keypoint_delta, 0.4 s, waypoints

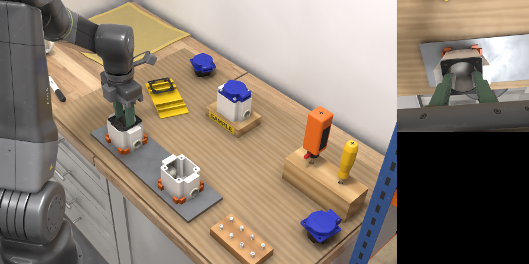R -179 887 1041, 0 100 0, 67 0 -74, 37. Base. Camera 991, 1 67 74, 100 -1 0

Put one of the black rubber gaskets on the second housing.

R500505499507500493493500508 B500500500
